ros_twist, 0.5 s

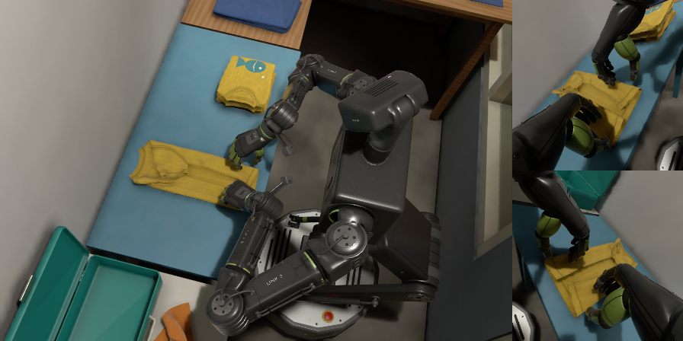R 338 -76 830, -3 6 -100, 88 48 1, 35, tips 15 22 124, 21 72 125, 4 72 125, -12 73 122, -28 75 109. L 324 46 821, -2 -10 -99, -86 50 -4, 34, tips 15 -22 125, 21 -72 126, 4 -72 125, -12 -73 122, -28 -74 109. Base. Camera 238 673 2234, 4 -46 -89, -97 -22 7

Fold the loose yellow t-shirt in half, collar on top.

right_twist: {linear: {x: -0.016, y: 0.011, z: -0.021}, angular: {x: 0.05, y: 0.01, z: -0.10}}
right_gripper: {position: 0.035}
right_thumb: {thumb_x: 0.000, thumb_y: 0.000, thumb_z: 0.000}
right_index: {index_x: 0.000, index_y: 0.000, index_z: 0.000}
right_middle: {middle_x: 0.000, middle_y: 0.000, middle_z: 0.000}
right_ring: {ring_x: 0.000, ring_y: 0.000, ring_z: 0.000}
right_little: {little_x: 0.000, little_y: 0.000, little_z: 0.000}
left_twist: {linear: {x: 0.000, y: -0.004, z: -0.006}, angular: {x: -0.01, y: 0.01, z: 0.10}}
left_gripper: {position: 0.034}
left_thumb: {thumb_x: 0.000, thumb_y: 0.000, thumb_z: 0.000}
left_index: {index_x: 0.000, index_y: 0.000, index_z: 0.000}
left_middle: {middle_x: 0.000, middle_y: 0.000, middle_z: 0.000}
left_ring: {ring_x: 0.000, ring_y: 0.000, ring_z: 0.000}
left_little: {little_x: 0.000, little_y: 0.000, little_z: 0.000}
cmd_vel: {linear: {x: 0.000, y: 0.000}, angular: {z: 0.000}}
